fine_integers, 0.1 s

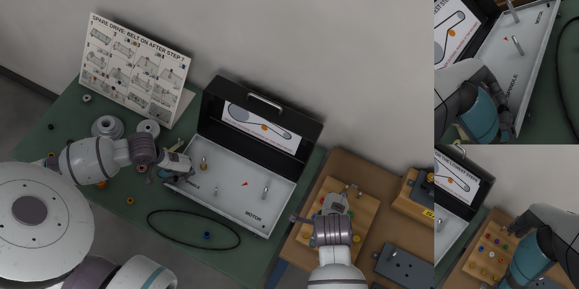R 521 -473 1116, 0 0 -100, 100 0 0, 119, tips 21 -14 152, 30 130 154, 6 130 155. L 538 31 841, -6 5 -100, -70 71 8, 4, tips 25 -40 133, 27 -74 135, 9 -55 81. Base. Camera -144 -411 2537, 45 20 -87, 48 -88 5
52059,-47350,111556,-22253,-22165,98,11900,2130,-1359,15191,2993,12959,15360,575,13026,15451,53770,3099,84109,11850,-28698,-1095,393,2455,-4017,13337,2675,-7355,13504,906,-5545,8092,0,0,0

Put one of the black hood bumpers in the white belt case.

52042,-47364,111574,-22251,-22166,88,11900,2125,-1353,15192,2996,12954,15362,572,13023,15453,53757,3109,83511,11832,-28655,-1213,8,2527,-4307,13229,2770,-6951,13342,909,-5545,8106,-8,-10,2
